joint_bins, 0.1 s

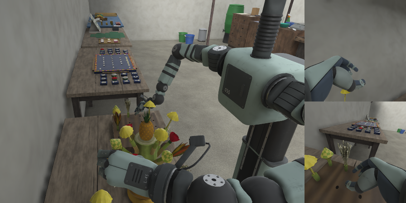R joints 77 77 44 99 6 54 27, 397 -536 799, 67 -1 -75, -14 -98 -12, 16, tips 13 20 104, 13 60 105, 6 37 62, -8 34 55. L joints 125 67 42 85 -15 -28 -32, 610 292 1214, 27 -82 -50, -87 2 -50, 16, tips 13 -19 104, 13 -59 105, 6 -36 62, -9 -33 55. Torso joints 797. Base. Camera 626 618 1513, -24 -85 -47, -96 26 3

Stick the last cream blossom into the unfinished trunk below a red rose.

121 118 134 114 141 129 143 51 128 128 128 128 128 128 128 128 128 128 128 128 128 128 128 128 128 128 128 51 128 128 128 128 128 128 128 128 128 128 128 128 128 128 128 128
